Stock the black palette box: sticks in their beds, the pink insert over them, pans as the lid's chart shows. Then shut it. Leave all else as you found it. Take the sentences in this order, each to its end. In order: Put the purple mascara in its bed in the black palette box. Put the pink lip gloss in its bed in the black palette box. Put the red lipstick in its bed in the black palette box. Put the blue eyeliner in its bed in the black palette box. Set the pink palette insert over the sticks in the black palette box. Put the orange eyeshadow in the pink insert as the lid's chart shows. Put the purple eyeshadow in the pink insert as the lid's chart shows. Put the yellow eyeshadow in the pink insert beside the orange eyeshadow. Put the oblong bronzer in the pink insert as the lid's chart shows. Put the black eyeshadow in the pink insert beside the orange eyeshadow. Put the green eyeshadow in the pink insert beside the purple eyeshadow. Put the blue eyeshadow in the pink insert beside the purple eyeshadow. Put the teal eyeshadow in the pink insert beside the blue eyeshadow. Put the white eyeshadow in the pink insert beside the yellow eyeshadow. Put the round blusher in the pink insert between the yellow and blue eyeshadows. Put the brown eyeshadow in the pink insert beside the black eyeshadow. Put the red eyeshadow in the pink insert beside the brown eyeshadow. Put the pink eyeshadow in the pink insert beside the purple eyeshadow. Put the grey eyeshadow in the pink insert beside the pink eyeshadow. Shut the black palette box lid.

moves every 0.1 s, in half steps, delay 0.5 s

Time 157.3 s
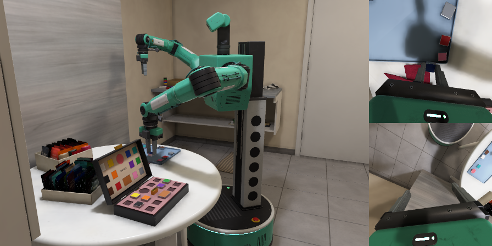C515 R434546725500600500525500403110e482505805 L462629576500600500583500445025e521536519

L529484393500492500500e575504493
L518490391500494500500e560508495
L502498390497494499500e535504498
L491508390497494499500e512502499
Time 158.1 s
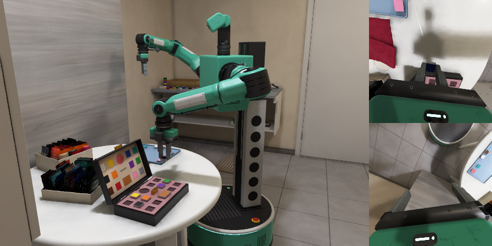C515 R434546725500600500525500403110e482506805 L480619533500600501588500453025e564537507

L475516459
L485512479
L494508495
L498506501
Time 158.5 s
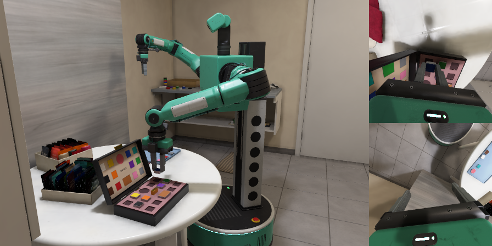C515 R434546725500600500525500403110e482506805 L474623510501600501590500457025e563538507

hold
hold
hold
hold
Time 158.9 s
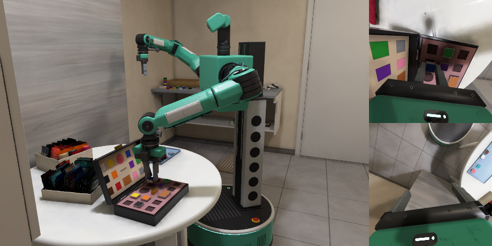C515 R434546725500600500525500403110e482506805 L469627502500600500591500458025e556538508

hold
hold
L501496502
hold
hold
L501498502
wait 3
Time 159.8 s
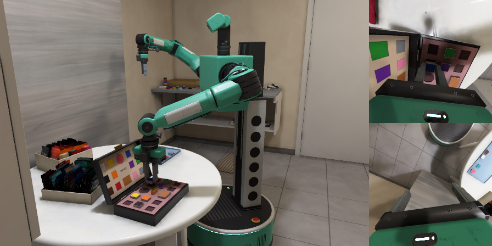C515 R434546725500600500525500403110e482506805 L469627502500600500591500458025e555538508

hold
L501508502
L501518502
L501516502
L501510502
L501506502
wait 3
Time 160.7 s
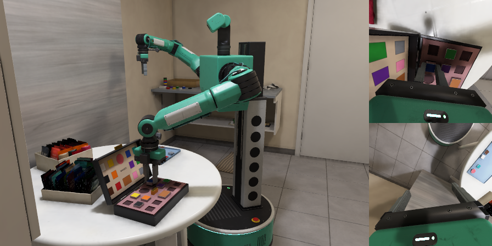C515 R434546725500600500525500403110e482506805 L469630502500600500591500458025e554539508

hold
hold
hold
L501502502500500500510
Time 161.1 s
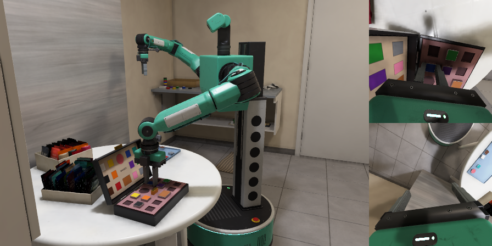C515 R434546725500600500525500403110e482506805 L469631502500600500591500458025e554539508

L501502502500500500507
hold
hold
hold
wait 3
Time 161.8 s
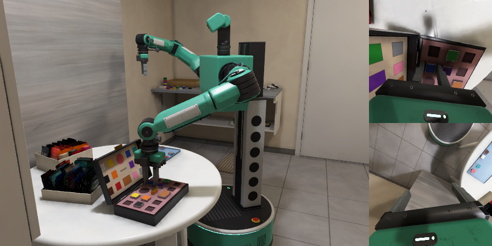C515 R434546725500600500525500403110e482506805 L469632502500600500591500458032e554540508

L503488501
L503478501
L505472507
L510468515
L523468537e523486499
L536472563500502500504e532490497
L540474584
L538476595500500500500
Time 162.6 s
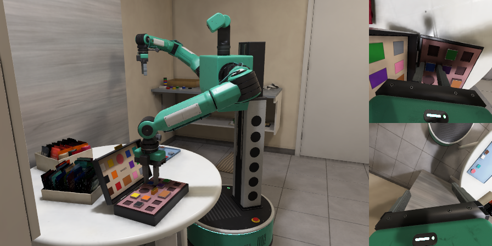C515 R434546725500600500525500403110e482506805 L469630502500600500591500458032e555539508

L531478602
L526482606
L516486608
L508490608e461488503
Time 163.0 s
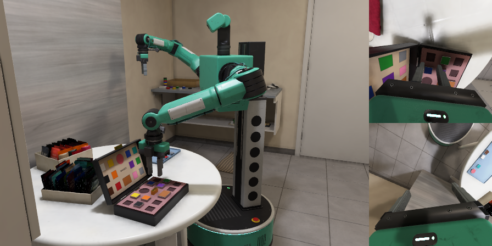C515 R434546725500600500525500403110e482506805 L473624510500600500590500457036e561537507

L500494609e445484504
L492496609e428484508
L487500608e414486513
L480502608e401486519
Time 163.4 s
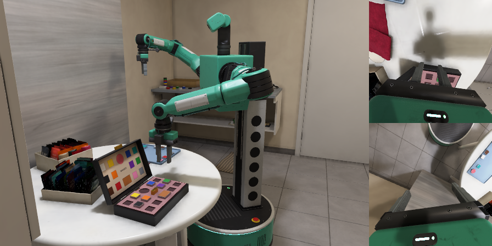C515 R434546725500600500525500403110e482506805 L480619532500600500590500457036e565538507

L474508605e394492529
L469510604e389494537
L465510601e388498545
L459510600e388500552
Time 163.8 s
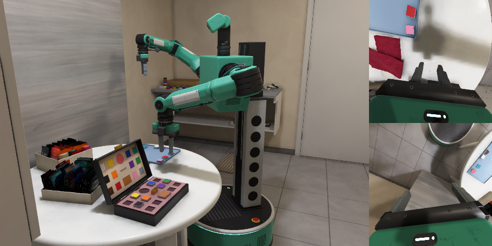C515 R434546725500600500525500403110e482506805 L480618555500600500590500457036e555535508

L457516597e395506555
L454516596e399510562
L452518593e403514571
L448520594e410516574
